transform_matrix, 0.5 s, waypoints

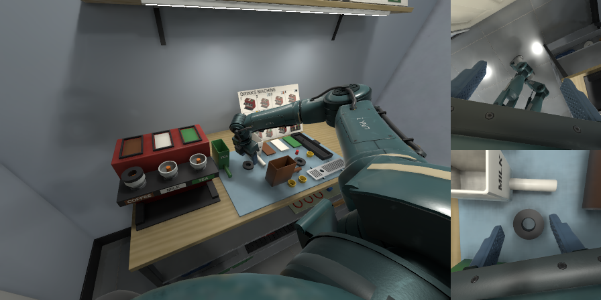R 484 -437 68, 2 -35 -94, -100 -7 0, 68. L 340 400 350, 0 -1 -100, 65 -76 1, 110. Base. Head -34 38. Camera 101 -48 529, 65 -44 -62, -56 -83 0
right matrix: 0.066 -0.998 0.024 0.484 -0.935 -0.070 -0.348 -0.437 0.349 0.000 -0.937 0.068; gripper: 0.068
left matrix: 0.764 0.645 0.002 0.340 0.645 -0.764 -0.009 0.400 -0.004 0.008 -1.000 0.350; gripper: 0.110
base: 0.000 0.000 0.000
head: -0.593 0.663

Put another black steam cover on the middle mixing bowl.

right matrix: 0.064 -0.998 0.031 0.484 -0.934 -0.070 -0.351 -0.437 0.352 -0.006 -0.936 0.030
head: -0.591 0.662
